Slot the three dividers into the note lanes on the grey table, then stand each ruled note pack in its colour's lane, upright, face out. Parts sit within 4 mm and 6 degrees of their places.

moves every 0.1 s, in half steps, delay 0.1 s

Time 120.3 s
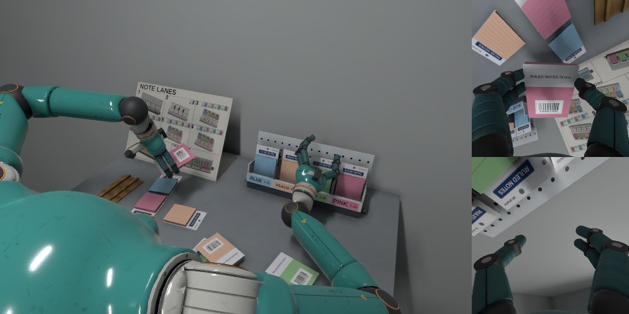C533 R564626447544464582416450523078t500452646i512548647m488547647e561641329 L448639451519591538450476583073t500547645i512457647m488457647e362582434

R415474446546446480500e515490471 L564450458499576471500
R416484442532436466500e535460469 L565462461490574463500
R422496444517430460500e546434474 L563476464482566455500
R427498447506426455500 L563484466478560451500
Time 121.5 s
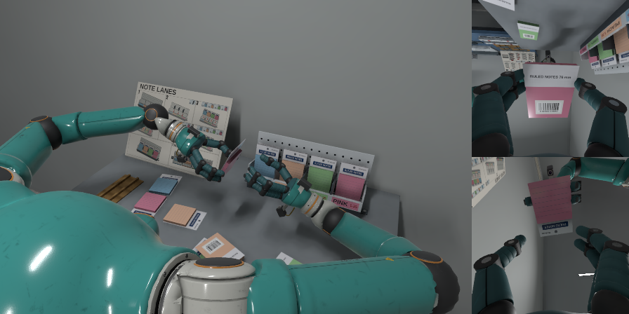C533 R515620415420457541460488409078t500452646i512548647m488547647e573612326 L495625422580545461543501590073t500547645i512457647m488457647e374606438

R493498501500498500500 L503496497
hold
R500500500
hold
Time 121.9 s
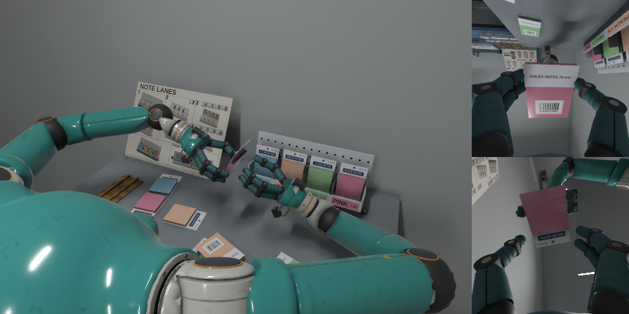C533 R513620414418457539463488408078t500452646i512548647m488547647e573612327 L497624421580544460544501590073t500547645i512457647m488457647e376607438

hold
R489492506t500497500i500502500m500503500
R477482512501502503500
R470478513
R472482514499502502500
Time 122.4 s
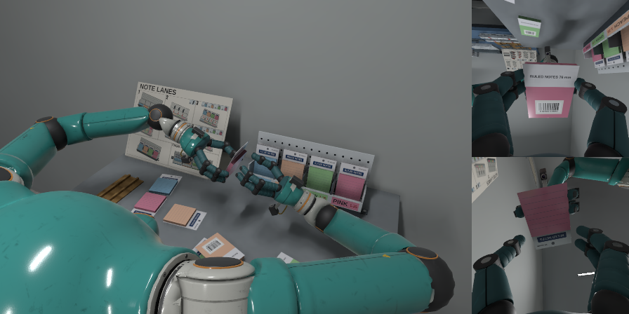C533 R509618416419456539462488408082t500450646i512549647m488549647e573612328 L497624421580544460544501590073t500547645i512457647m488457647e376607438

R477486512i500501500
R486492507
R492494503
hold
